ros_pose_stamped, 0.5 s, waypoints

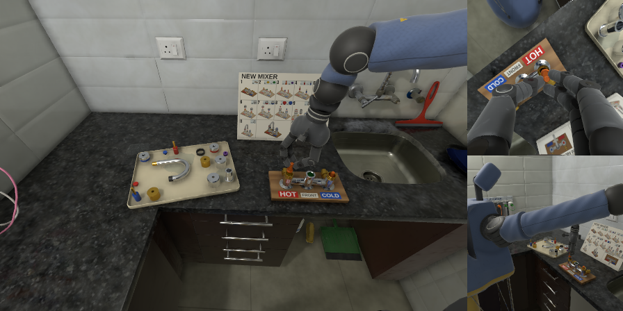R 583 -265 133, 2 13 -99, 72 68 10, 0, tips 0 -12 177, 15 14 178, -15 7 176. Base. Head -6 44. Camera 137 -15 619, 71 -7 -70, -10 -99 0
pose: {position: {x: 0.5830, y: -0.2645, z: 0.1325}, orientation: {x: -0.394, y: -0.917, z: -0.065, w: 0.020}}
gripper: {position: 0.0000}
thumb: {thumb_x: 0.0000, thumb_y: -0.0115, thumb_z: 0.1766}
index: {index_x: 0.0152, index_y: 0.0144, index_z: 0.1778}
middle: {middle_x: -0.0152, middle_y: 0.0070, middle_z: 0.1763}
base: {forward: 0.0000, left: 0.0000, turn_left: 0.000}
head: {pan: -0.102, tilt: 0.766}

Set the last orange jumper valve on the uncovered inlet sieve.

pose: {position: {x: 0.5844, y: -0.2676, z: 0.1161}, orientation: {x: -0.398, y: -0.915, z: -0.066, w: 0.020}}
thumb: {thumb_x: 0.0000, thumb_y: -0.0071, thumb_z: 0.1750}
index: {index_x: 0.0152, index_y: 0.0080, index_z: 0.1753}
middle: {middle_x: -0.0152, middle_y: 0.0071, middle_z: 0.1762}
head: {pan: -0.100, tilt: 0.766}
